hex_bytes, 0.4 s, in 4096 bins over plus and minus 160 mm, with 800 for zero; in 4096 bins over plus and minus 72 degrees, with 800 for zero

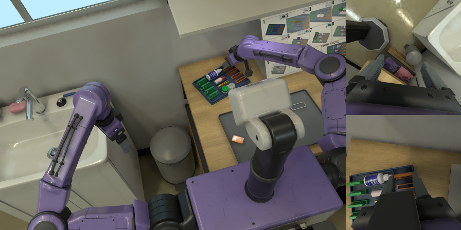R 130 970 938, -29 84 47, 85 0 53, 44. L -284 746 440, 0 100 0, -69 0 72, 93. Base. Camera 1827, -12 82 56, 99 14 0

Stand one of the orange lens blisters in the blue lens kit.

792801896800800800918800800800800800800035800800800
